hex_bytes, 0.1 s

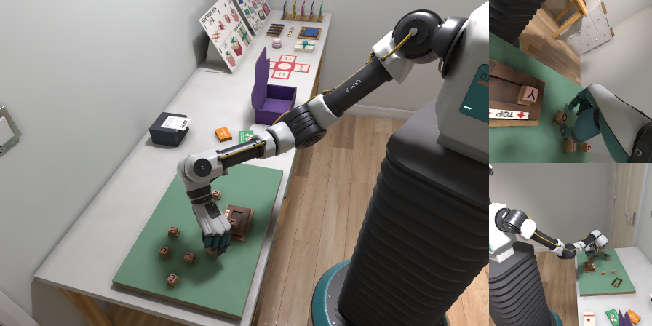R -119 786 512, -23 94 -25, 73 0 -68, 20, tips 15 22 124, 16 70 126, 6 43 74, -10 40 66, -22 40 59. Base. Camera 847, -3 68 73, 100 4 0

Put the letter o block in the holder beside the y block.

80E7FE8187FE7F5801DC880180F8008007E6800800800800800800800800800800800800800
